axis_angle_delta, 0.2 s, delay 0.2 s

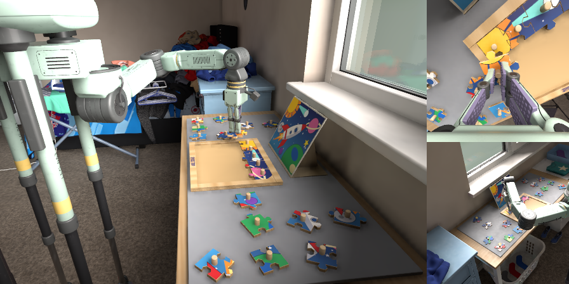R 647 122 84, 0 1 -100, -60 -80 -1, 9. Base. Camera 472 -826 452, 9 91 -41, 99 -11 -3

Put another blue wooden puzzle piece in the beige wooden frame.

position: -1.6 -1.7 -2.0; rotation: -0.03 0.00 1.00 16.8; gripper: 0.7
base: 0.0 0.0 0.0
